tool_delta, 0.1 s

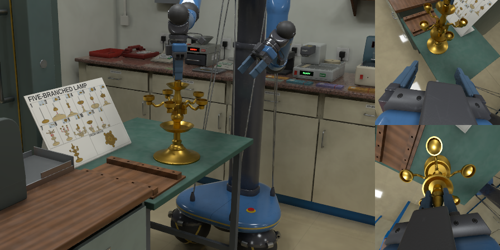R -30 351 1831, 0 100 -1, -18 1 98, 30. L 241 349 1925, -67 71 -24, -33 0 94, 94. Base. Camera 673, 1 28 96, 100 -2 0

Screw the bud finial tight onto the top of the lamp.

R500502500499499555495 L500501499500500500500 B500500500
